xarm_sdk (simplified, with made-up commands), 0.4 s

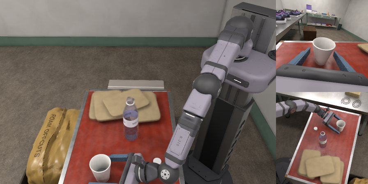R 692 -115 33, 47 -80 -37, -86 -51 0, 104. Camera 917 325 805, -54 -55 -63, -72 70 0
arm.set_servo_cartesian([692.4, -115.5, 33.1, -179.7, -68.3, -59.8])
arm.set_gripper_position(687)

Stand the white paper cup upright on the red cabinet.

arm.set_servo_cartesian([667.4, -69.8, 62.2, -179.7, -68.3, -59.9])
